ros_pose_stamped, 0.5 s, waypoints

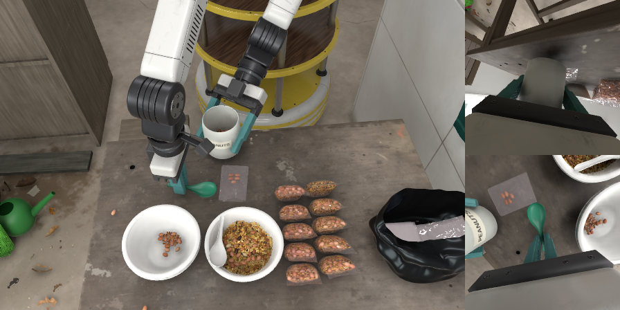R 396 -788 35, 0 -1 -100, 51 -86 1, 11. L 389 -657 58, 15 -85 -50, 98 17 0, 82. Camera 797 -1022 744, -42 42 -81, 75 66 -5
right_pose: {position: {x: 0.3960, y: -0.7882, z: 0.0349}, orientation: {x: 0.965, y: 0.264, z: 0.000, w: 0.004}}
right_gripper: {position: 0.0106}
left_pose: {position: {x: 0.3892, y: -0.6569, z: 0.0584}, orientation: {x: 0.556, y: 0.663, z: -0.323, w: 0.384}}
left_gripper: {position: 0.0819}

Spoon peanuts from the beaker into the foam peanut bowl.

right_pose: {position: {x: 0.3443, y: -0.7392, z: 0.1224}, orientation: {x: 0.985, y: 0.174, z: -0.001, w: 0.003}}
right_gripper: {position: 0.0087}
left_pose: {position: {x: 0.4516, y: -0.6544, z: 0.1071}, orientation: {x: 0.648, y: 0.533, z: -0.155, w: 0.521}}
left_gripper: {position: 0.0771}
